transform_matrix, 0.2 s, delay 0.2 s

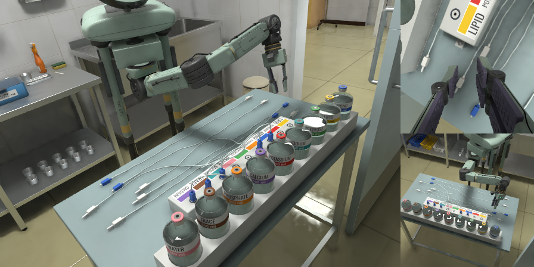R 503 499 152, 35 2 -94, -60 -76 -24, 26. Base. Camera 1464 -99 666, -82 21 -53, 31 94 -12
matrix: 0.720 -0.598 0.353 0.503 -0.644 -0.764 0.020 0.499 0.258 -0.242 -0.935 0.152; gripper: 0.026
base: 0.000 0.000 0.000

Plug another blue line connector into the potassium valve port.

matrix: 0.590 -0.792 0.153 0.455 -0.803 -0.596 0.011 0.542 0.082 -0.130 -0.988 0.119
